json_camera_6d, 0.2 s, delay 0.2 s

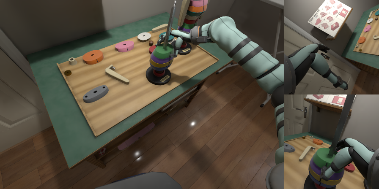R 91 -188 546, -60 58 54, -59 -78 18, 62, tips 14 -1 95, 22 72 108, 1 75 108. L -439 -95 88, -8 41 91, 14 91 -39, 81, tips 13 22 97, 18 -100 98, 3 -101 99. Base. Head -14 43. Camera 507, 6 -56 -82
{"right": {"position": [0.091, -0.188, 0.546], "rotation": [-0.533, 0.212, -0.819, -0.593, -0.784, 0.182], "gripper": 0.062, "thumb": [0.014, -0.001, 0.095], "index": [0.022, 0.072, 0.108], "middle": [0.001, 0.075, 0.108]}, "left": {"position": [-0.439, -0.095, 0.088], "rotation": [0.986, -0.099, 0.132, 0.144, 0.908, -0.393], "gripper": 0.081, "thumb": [0.013, 0.022, 0.097], "index": [0.018, -0.100, 0.098], "middle": [0.003, -0.101, 0.099]}, "base": [0.000, 0.000, 0.000], "head": [-0.251, 0.749]}

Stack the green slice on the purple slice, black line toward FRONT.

{"right": {"position": [0.091, -0.187, 0.548], "rotation": [-0.535, 0.207, -0.819, -0.594, -0.782, 0.190], "gripper": 0.071, "thumb": [0.014, 0.000, 0.095], "index": [0.023, 0.083, 0.106], "middle": [0.000, 0.092, 0.107]}, "left": {"position": [-0.439, -0.095, 0.089], "rotation": [0.986, -0.099, 0.132, 0.144, 0.908, -0.394], "gripper": 0.080, "thumb": [0.013, 0.022, 0.097], "index": [0.018, -0.100, 0.098], "middle": [0.003, -0.100, 0.099]}, "base": [0.000, 0.000, 0.000], "head": [-0.251, 0.749]}
